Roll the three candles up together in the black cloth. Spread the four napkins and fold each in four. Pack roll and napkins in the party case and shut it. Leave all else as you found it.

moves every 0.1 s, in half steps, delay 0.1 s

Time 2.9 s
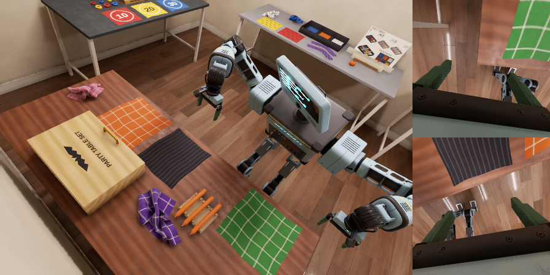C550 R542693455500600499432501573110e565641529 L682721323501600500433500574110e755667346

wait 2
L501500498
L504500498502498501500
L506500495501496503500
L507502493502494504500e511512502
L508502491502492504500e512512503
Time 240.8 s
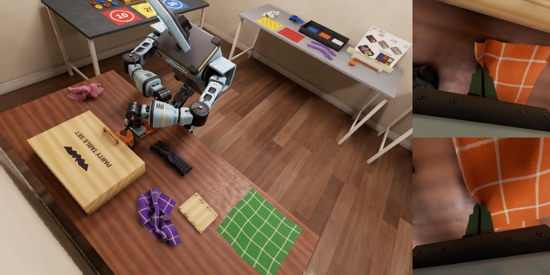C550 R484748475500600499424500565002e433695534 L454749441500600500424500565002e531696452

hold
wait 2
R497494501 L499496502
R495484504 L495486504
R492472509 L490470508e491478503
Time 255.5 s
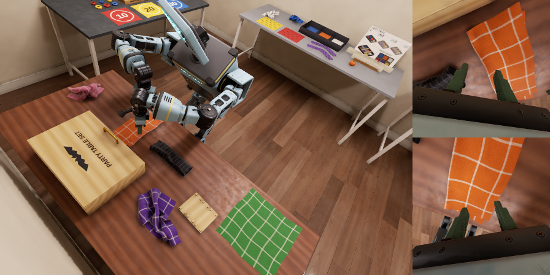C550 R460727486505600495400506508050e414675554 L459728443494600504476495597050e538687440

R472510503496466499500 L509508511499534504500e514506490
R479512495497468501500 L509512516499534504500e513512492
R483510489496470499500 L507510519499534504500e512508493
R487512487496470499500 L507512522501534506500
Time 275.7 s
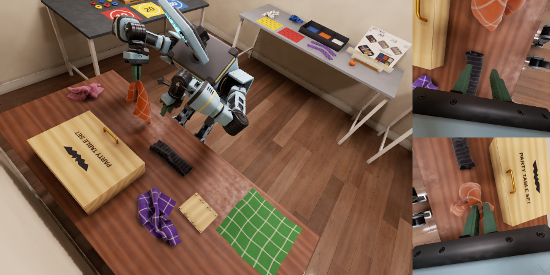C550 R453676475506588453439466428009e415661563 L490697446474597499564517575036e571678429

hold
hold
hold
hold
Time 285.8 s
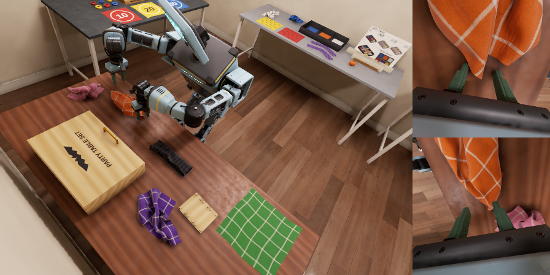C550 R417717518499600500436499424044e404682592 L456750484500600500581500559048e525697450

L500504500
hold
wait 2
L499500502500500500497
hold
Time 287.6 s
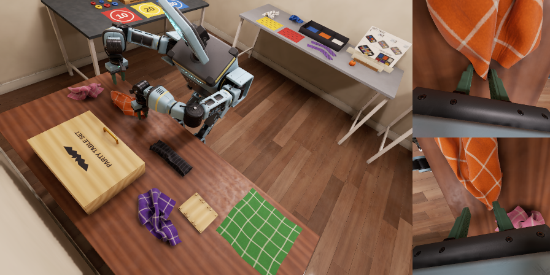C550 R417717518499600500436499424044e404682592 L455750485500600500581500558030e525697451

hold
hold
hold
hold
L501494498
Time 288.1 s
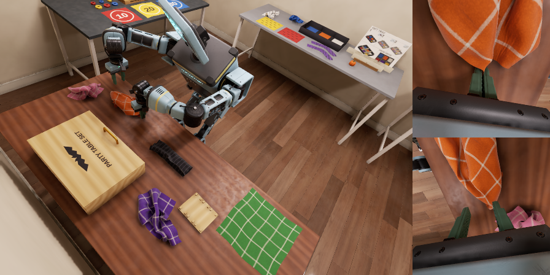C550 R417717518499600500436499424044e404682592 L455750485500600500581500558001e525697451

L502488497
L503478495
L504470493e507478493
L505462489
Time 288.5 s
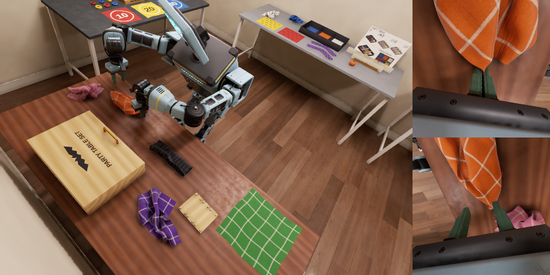C550 R417717518499600500436499424044e404682592 L456747484500600500581500558001e525696450

L507456486
L510456485500498500500
L512458482502496501500
L516462477500494500500
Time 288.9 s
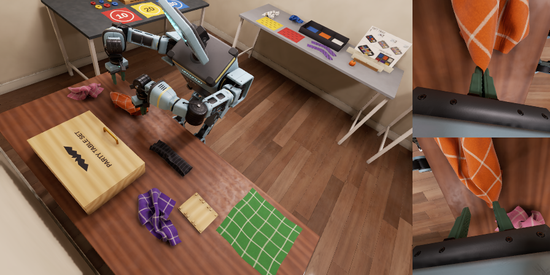C550 R417717518499600500436499424044e404682592 L458738481500600500581500559001e527690449

L519466472500492500500
L523470470500488500500
L526472469500488500500
L525472466500488500500e531480480
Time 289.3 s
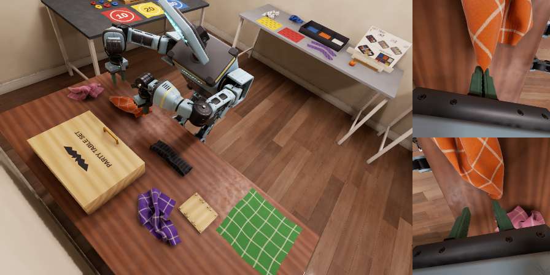C550 R417717518499600500436499424044e404682592 L462730475499600500576500565001e532687445

L525472466501486498500
L525474466501486498500
L524474468500488500500
L522476471500490500500
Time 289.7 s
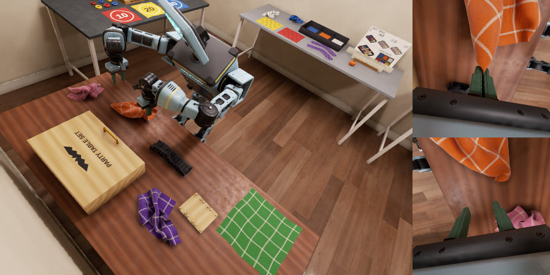C550 R417717518499600500436499424044e404682592 L468724466500600500569500573001e540683440

L518480476500492500500
L512486482500492500500
L508492488
hold
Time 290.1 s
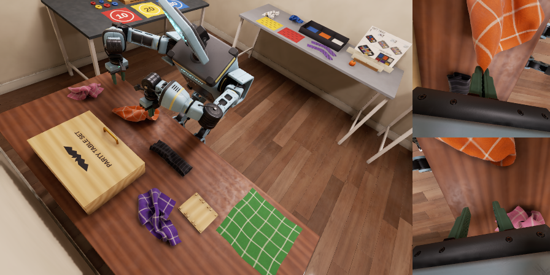C550 R417717518499600500436499424044e404682592 L471721463500600500565500576001e543682438

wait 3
L500500500
R500498500 L500498500
R500492500e499502497 L500490500e496504502
R500478500e500506493 L500478500e492506504
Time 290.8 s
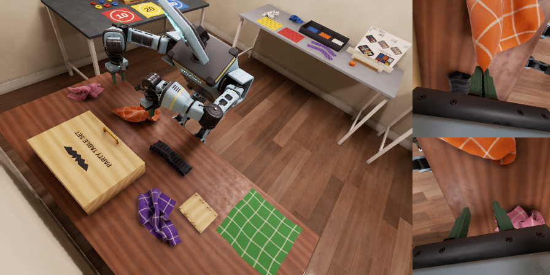C550 R417716518499600500436500424044e404682592 L471720462500600500565500576001e543682438

R501464498e501502488 L500464500e493500507
R502454501e502492487 L500454500497500501500e490490510
R500446500e503484488 L500446500e492480512
R500450500499500502500e503480488 L502450501e492478512
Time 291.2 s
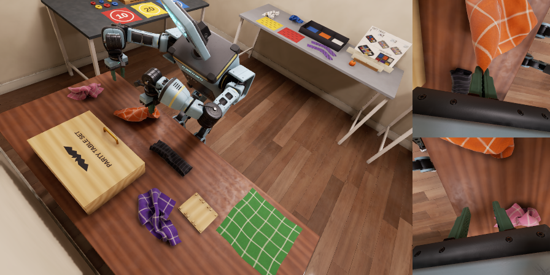C550 R417709518499600500436499424044e404682589 L471712462499600500565501576001e541681439

R501456498e504476491 L500456500e496474509
R500460500e504474493 L500460500e497472508
R500462500e504474493 L500462500e497474508
R500464500e505472496 L500464500e497474508
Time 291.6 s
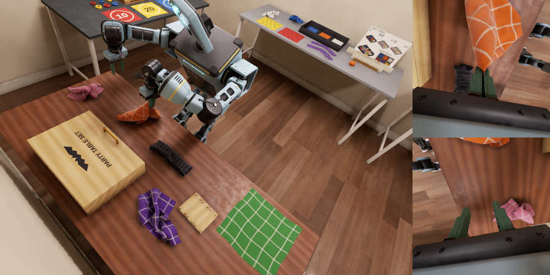C550 R417697518499600499435498424044e405676587 L472701462499600499565501576001e540674442

R500458500e505462496 L498458499e496472509
R500462500e504462501 L500462500e499472509
R500460500e504460501 L500462500e498472511
R498460499e506458502 L500460500e498470511
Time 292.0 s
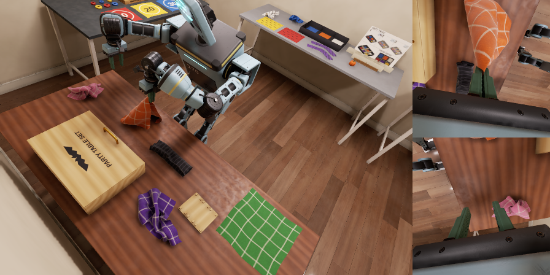C550 R417689518499600499436499424044e406667587 L472693462499600499565501576001e540668444

R500470500e505460503 L500470500e500472510
R500488500501500498500e505474503 L500488500e504480505
R500500500 L498500499503498499500
hold
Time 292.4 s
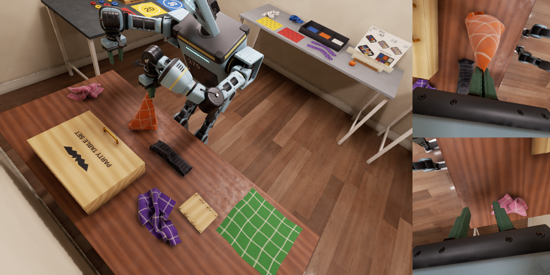C550 R417684518499600499436499424044e407662588 L472687462499600499565501576001e540664445

L500498500500500500500
hold
hold
hold
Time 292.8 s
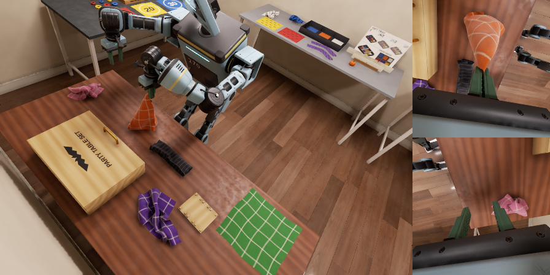C550 R417684518500600500436499424044e407662588 L471688462500600500565500576001e540664445

hold
hold
L500492500
L500484500499500502500e505476496
L500470500496500502500e508462496
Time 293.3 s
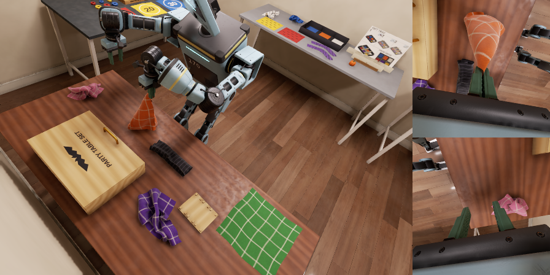C550 R417684518500600500436499424044e407662588 L471687462500600500565500576001e540664445

L501460498495500504500e511452495
L499448497494500505500e511438498
L501440496493500507500e514426500
L501434496493500507500e519422501
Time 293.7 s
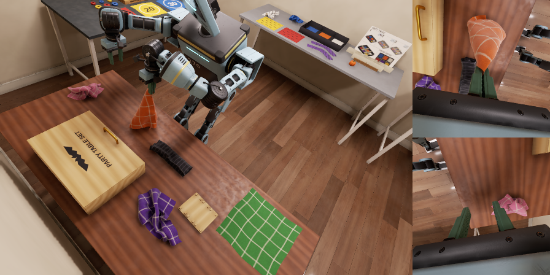C550 R417684518500600500436499424044e407662588 L471679462497600496565505576001e542654445

L502436497493500507500e520426506
L501436496493500507500e521422512
L501434496493500507500e520422516
L501434496493498507500e520426521
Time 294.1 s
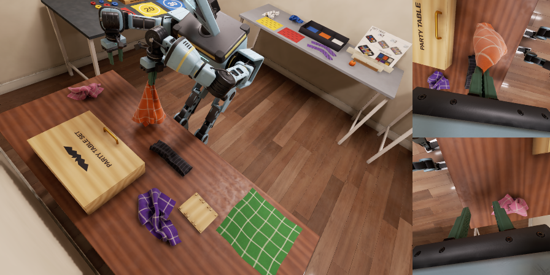C550 R417684518500600500436499424044e407662588 L471665461492599491565512575001e546637446

L501434496491500506500e514440522
L501436496491500506500e508456520
L499438497493500507500e503468517
L501444496494500505500e504472515
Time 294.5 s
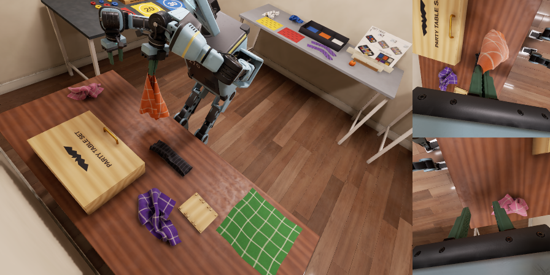C550 R417684518500600500436499424044e407662588 L472651460487598485564520575001e549624450

L502454497494500505500
L501470498495500504500
L498480499
L498488499
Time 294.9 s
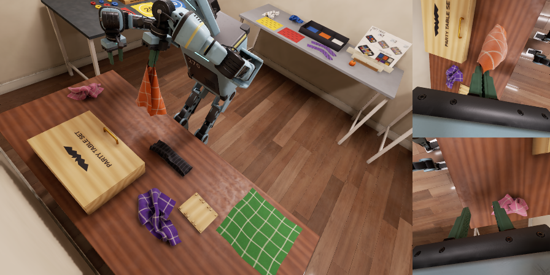C550 R417684518500600500436499424044e407662588 L472641459483597481563526574001e550618453

L500496500
hold
hold
hold
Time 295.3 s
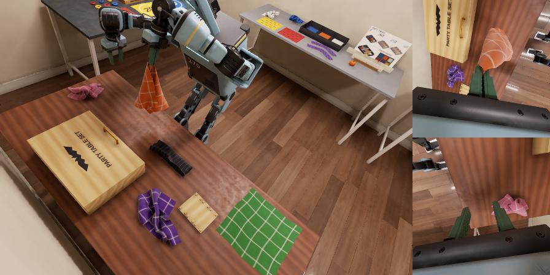C550 R417684518500600500436499424044e407662588 L472640459483597480563526574001e549618454

hold
hold
hold
hold
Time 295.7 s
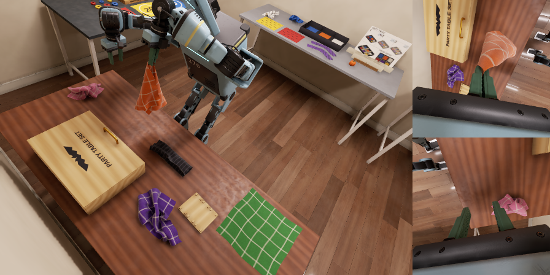C550 R417684518500600500436499424044e407662588 L472640459483597480563526574001e549618454

hold
hold
hold
hold
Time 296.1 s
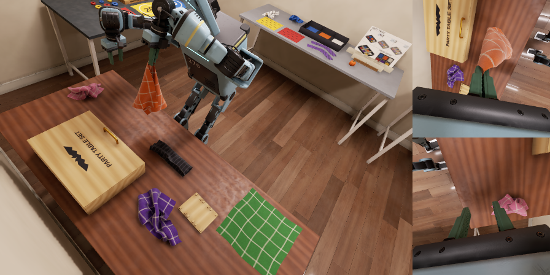C550 R417684518500600500436499424044e407662588 L472640459483597480563526574001e549618454

hold
hold
hold
hold
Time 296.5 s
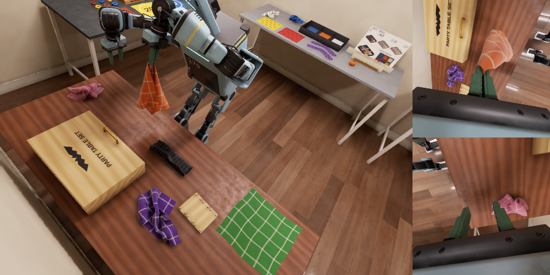C550 R417684518500600500436499424044e407662588 L472640459483597480563526574001e549618454

hold
hold
hold
hold
